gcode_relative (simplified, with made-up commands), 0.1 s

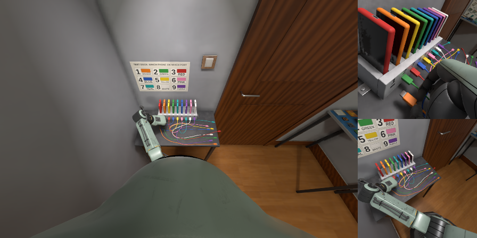R 637 168 817, 22 12 -97, 25 -97 -6, 2, tips 23 41 129, 25 69 131, 8 54 76, -13 51 68. Base. Camera 103 2 1644, 58 1 -82, 2 -100 0

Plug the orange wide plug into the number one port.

G91 G1 X5.6 Y-0.3 Z-1.6 A0.0 B0.0 C0.0 S0.3
